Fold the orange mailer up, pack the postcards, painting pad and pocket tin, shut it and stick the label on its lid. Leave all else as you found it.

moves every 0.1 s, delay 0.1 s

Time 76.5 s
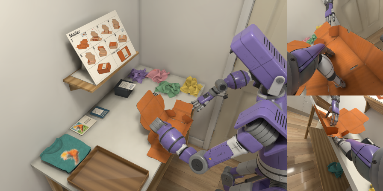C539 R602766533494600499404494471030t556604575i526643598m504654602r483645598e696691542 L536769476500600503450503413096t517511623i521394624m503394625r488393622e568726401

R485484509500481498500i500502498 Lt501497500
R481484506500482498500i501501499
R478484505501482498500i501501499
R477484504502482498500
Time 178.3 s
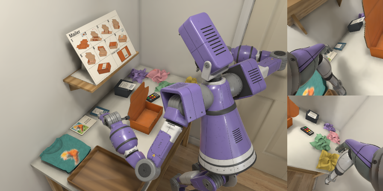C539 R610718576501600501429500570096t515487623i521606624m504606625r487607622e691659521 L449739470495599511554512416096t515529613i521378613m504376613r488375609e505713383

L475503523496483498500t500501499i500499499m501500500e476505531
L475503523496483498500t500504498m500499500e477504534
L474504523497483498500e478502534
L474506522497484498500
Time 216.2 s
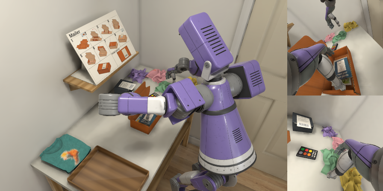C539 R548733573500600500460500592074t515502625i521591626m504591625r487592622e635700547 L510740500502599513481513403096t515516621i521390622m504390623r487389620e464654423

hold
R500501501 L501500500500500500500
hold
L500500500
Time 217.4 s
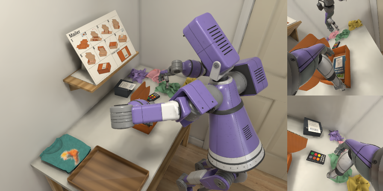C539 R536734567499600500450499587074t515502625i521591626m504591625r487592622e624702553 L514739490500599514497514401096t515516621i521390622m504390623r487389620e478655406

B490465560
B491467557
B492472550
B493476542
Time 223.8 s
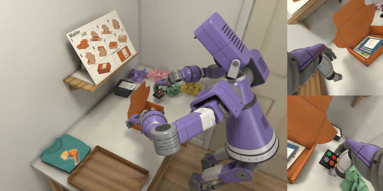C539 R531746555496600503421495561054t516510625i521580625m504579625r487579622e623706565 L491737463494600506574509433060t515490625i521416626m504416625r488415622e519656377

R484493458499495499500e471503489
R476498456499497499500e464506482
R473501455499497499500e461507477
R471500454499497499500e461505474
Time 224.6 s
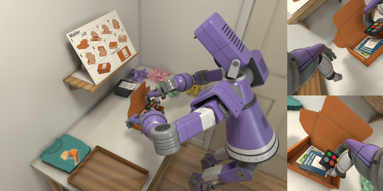C539 R514744519499600501414498551054t516510624i521580625m504579625r488579621e597710549 L491737463494600506574509433060t515490625i521416626m504416625r488415622e519655378

R489527488e495508486
R495533497e502510491
R498534500500500500500t499531494
R499528500
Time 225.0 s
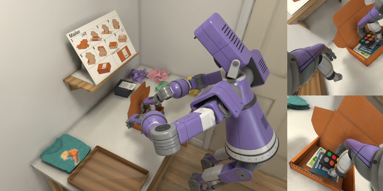C539 R509754513499600501413499549054t516510624i521580625m504579625r488579621e593712543 L491737463494600506574509433060t515490625i521416626m504416625r488415622e519656377

R500522499
R500512500
hold
hold
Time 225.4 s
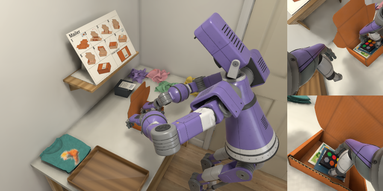C539 R508763513499600501413499549054t514510624i521579625m504580625r488579621e595715540 L491737463494600506574509433060t515490625i521416626m504416625r488415622e519656377

hold
Rt500516498i500492499m500495499r500498500
Rt501500500i500500501m500499500r500499500
Rt500499500i500501500m500501500r500501500
Rt500499500i500502500m500502500r500502500
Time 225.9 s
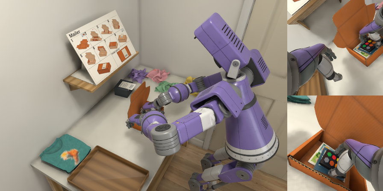C539 R508763513499600501413499549057t515508624i521580626m504580625r487580621e595715540 L491737463494600506574509433060t515490625i521416626m504416625r488415622e519656377

Rt500499500i500503500m500503500r500503500
Rt500498500i500503500m500503500r500503500
Rt500493500i500508500m500507500r500508500
Ri500508500
Rt500497500i500507499m500506500
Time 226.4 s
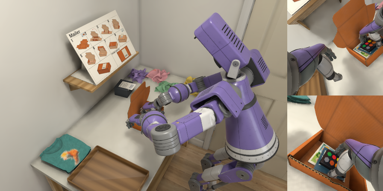C539 R508763513499600501413499549068t515504624i521587626m504586625r487587622e595715540 L491737463494600506574509433060t515490625i521416626m504416625r488415622e519656377

Rt500501500m500504500
Rt500502500i500499500m500504500
Rt500502500
hold
Rm500502501
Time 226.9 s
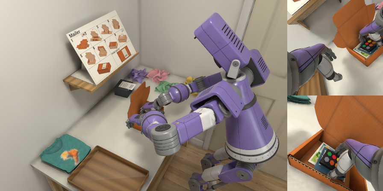C539 R508763513499600501413499549072t515503624i521590625m504590625r487589621e595716540 L491737463494600506574509433060t515490625i521416625m504416625r488415622e519656377

hold
Rm501501501
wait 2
Rm500500501 Le502509496
R500501500e500499501 Le504515493
Rm499500500 Le505515493
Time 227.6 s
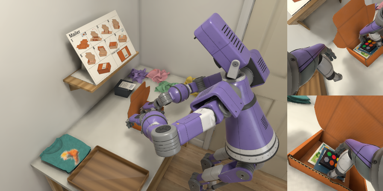C539 R508763513499600501413498549071t515504624i521589625m504590626r487589621e595716540 L492737463494600506574509433060t515490625i521416626m504416625r488415622e519657377

Le504509495
Rm500499499 Le503510497
Re500501501 Le503510496
hold
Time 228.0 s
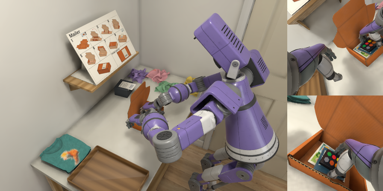C539 R508763513499600501413498549071t515504624i521589625m504591625r487589621e595716541 L491737463494600506574509433060t515490625i521416625m504416625r488415622e521662375

Rm500498500
hold
hold
R500487500t500504500i500497500m500496500r500496500 L490500505
R500475500499499500500t500509500i500491500m500491500r500491500 L482500511
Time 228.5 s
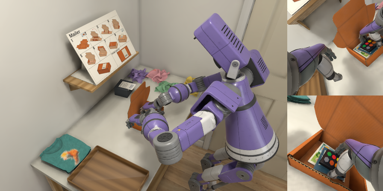C539 R509763513499600501413499549071t515504624i521589625m504590625r487589621e595716541 L491737463494600506574509433060t515490625i521416626m504416625r488415622e521663374

R499477500500493500500t500512500i500488500m500488500r500488500 L482500512
R500489500500487500500t500511500i500489500m500489500r500490500 L487501510
R501497500500484500500t501510500i500495500m500498500r500496500 L490502508
R501499500500483500500t500499500m500499500r500499500 L491502507
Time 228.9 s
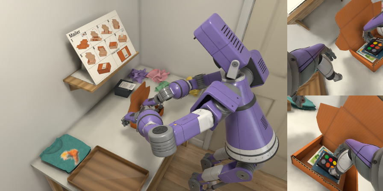C539 R508756513499600501408499538045t515517624i521576625m504576625r487577621e595713544 L484737468494600506574509433060t515490625i521416626m504416625r488415622e517661380

R500499499500482500500t500501500i500498500m500498500r500499500 L491502507
R500500500500482500500t500508499i500493499m500496500e505491514 L492502508
R501500500500482500500t500501500i500499500m500499500 L492502507500499500500
R501500500499482500500t500499500m500499500r500499500 L492502507
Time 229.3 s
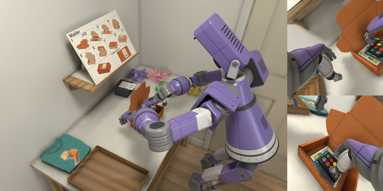C539 R509755513499600501401499513036t515522624i521572625m504575625r487576622e597710549 L481738471494600506574509433060t515490625i521416625m504416625r488415622e514659384

R500500500499482500500 L491501508
R500500500500482501500 L491502508
R500501500500482501500 L492502508
R501503500500482500500 L493503508
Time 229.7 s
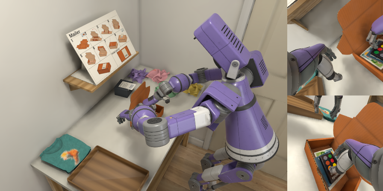C539 R509755512498600500401498487040t515519624i521574625m504574625r487575622e598707553 L477739474494600506575508434060t515490625i521416626m504416625r488415622e511658389

R500503500499482499500 L493503509
R500504500499482500500 L493504509
R500504501500484500500 L496503510
R500506500500487500500e496493502 L499503511
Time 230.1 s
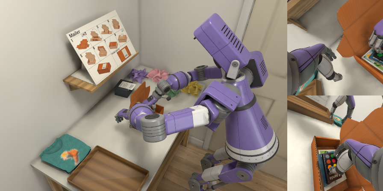C539 R509757512498600499408498462040t515519624i521574625m504574625r487575622e598704556 L474740478494600506575508434060t515490625i521416626m504416625r488415622e509658393

R500510500500492500500 L505502515
R500513500500497500500 L510501515e495496514
R500510500 L517501508501500501500e498498506
L521502497501500502500
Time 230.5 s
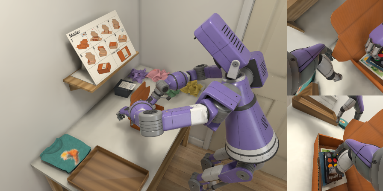C539 R508759512498600499412498453041t515518624i521574625m504574625r487575622e597702556 L477740484493600506574509434060t515490625i521416625m504416625r488415622e507657399

L524503493502500503500e504506487
Rt499501501 L524500495504500505500e504505489
R502509500t499502501 L524500500506500506500e502504494
Rt500503500i500498500 L523499504507500507500e500505500
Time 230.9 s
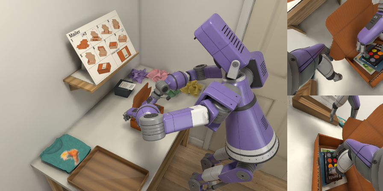C539 R508759512499600500412499453041t515518624i521574625m504574625r487575622e596702556 L487741482488599510574516435060t515490625i521415625m504416625r488415622e508659396

Rt500501500i500501500 L523499510508501508500e497506508
Rt500501500i500501500 L520498515508501509500e494506517
Ri500501500 L516498520508501510500i501501500e491505525
L511498523508500510500e490505533
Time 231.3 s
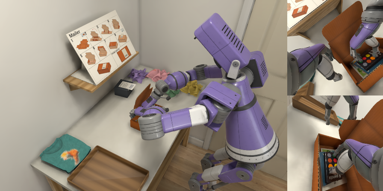C539 R508759512499600500412499453041t515518624i521574625m504574625r487575622e596702555 L495740486476595521571532438060t515490625i520415625m504416625r488415622e507661398

L505499525507499509500e490503537
Rt500502500 L499500524506498509500e492504538
L493500524506497508500e494506534
Rt500502501 L489501523505496507500i502498500
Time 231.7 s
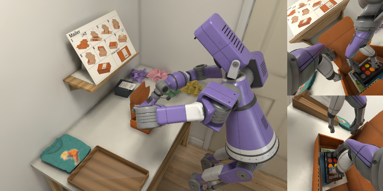C539 R509759512499600500412499453041t515519624i521574625m504574625r487575622e596702555 L496739496463588530568547444059t515491625i520418625m504416625r488415622e503663412

L486502522504495506500
Rt501502501 L486503520503495505500
L490502513502497502500i500497500
Li500497500
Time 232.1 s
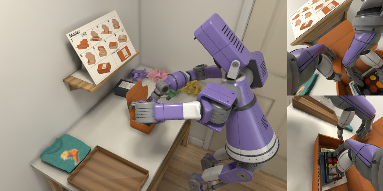C539 R509759512499600500412499453040t515519625i521574625m504574625r487575622e596702556 L491740504455583532567556451059t515491625i522417625m504417625r488415622e502667423

Li500497500
Rt500501500 Li500496500m500498501
L501500499499501500500
L510498490497506498500m500499500
L520497480495511495500
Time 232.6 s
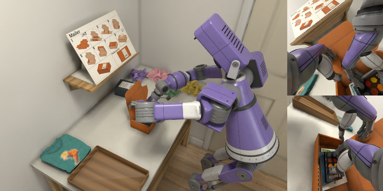C539 R509759512499600500412499453040t515520624i521574625m504574625r487575622e596702556 L491740504455583533567556451060t515491625i522416625m504415626r488415622e502667424

L526495474494514493500i499498500e503477466
R501508500 L527495474494515493500e505473471
R501501501 L525494477493515493500e507472472
R501490501 L522494479491515492500i500501500e509473470
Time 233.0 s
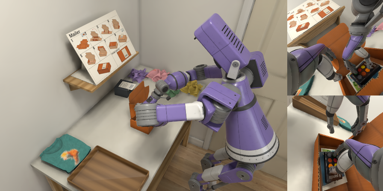C539 R509759512499600500412499453040t515519624i521574625m504574625r487575622e596702556 L501738495467588533561547436062t515491625i521413625m504415625r488415622e503659412

R500470500 L517491484490514491500i500502500e511476471
R500456499t500499500e500488506 L513490489490513492500i500502500e510475479
R500466500e498486508 L507492494493509495500e507481490
Li500501500
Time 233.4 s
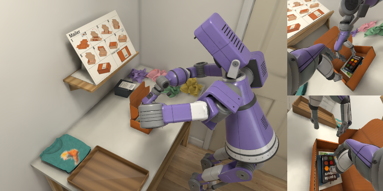C539 R508748512498600500412498453039t515520625i521574625m504574625r487575622e597698558 L509734488483595526550531419061t515491625i521415625m504415625r488415622e507649401

hold
hold
hold
hold
L499500499
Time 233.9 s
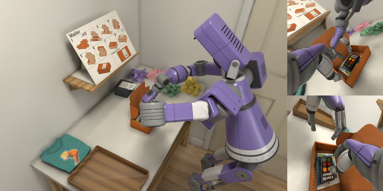C539 R509746512498600499412498453040t515520625i521574625m504574625r487575622e596697559 L510734487486596524548528417061t515491625i521416625m504415625r488415622e508647401

R500500500 L495499497500499501500
L489497492499497503500
L482495486499494505500e506502483
L476493480498492506500e509503474
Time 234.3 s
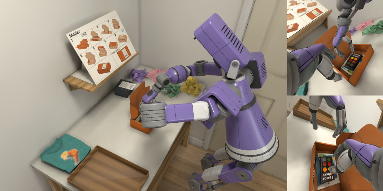C539 R509745512499600499412498453040t515520625i521574625m504574625r487575622e596697559 L507733485483596523550529418061t515491625i521416625m504415625r488415622e509647399

L471492473497491507500e514507467
L469490468497489508500e517508465
L471493465497488507500e520516462
L474493464496488506500e523520461
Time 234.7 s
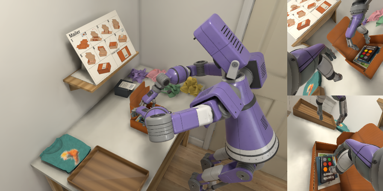C539 R509746512499600499412498453040t515520625i521574625m504574625r487575622e596697559 L494729473470594516558532425061t515491625i521416625m504415625r488415622e514650386

L479500463496488503500e526529464
L485502466496489502500e526537466
L493507473497491500500e528544471
L501512482498494497500e527549479
